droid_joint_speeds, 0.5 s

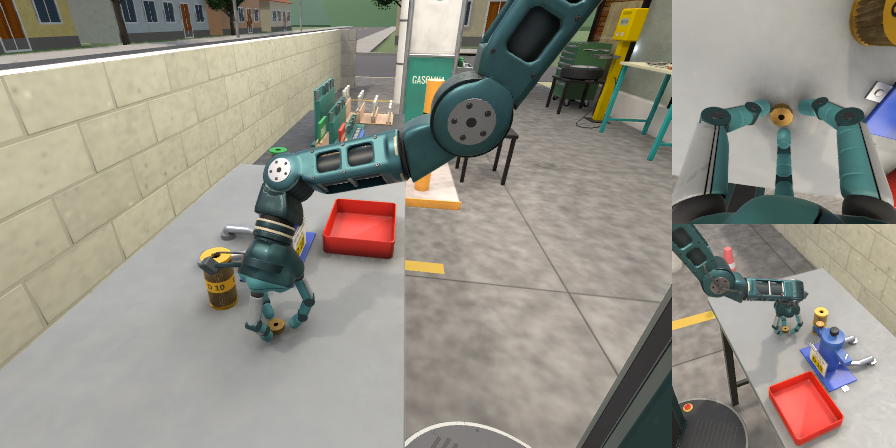R joints -28 18 54 42 -71 86, 395 246 20, 0 0 -100, 30 -95 0, 39, tips 0 -28 153, 24 14 152, -24 14 153. Torso joints 839. Base. Camera 25 518 461, 57 -65 -49, -75 -66 1

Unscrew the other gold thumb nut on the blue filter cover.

[0.01, -0.12, 0.38, -0.04, -0.14, 0.16, 0.73, 0.000, 0.000, 0.000, 0.000, 0.000, 0.000, 0.000, 0.000, 0.000, 0.000, 0.000, 0.000, 0.000]
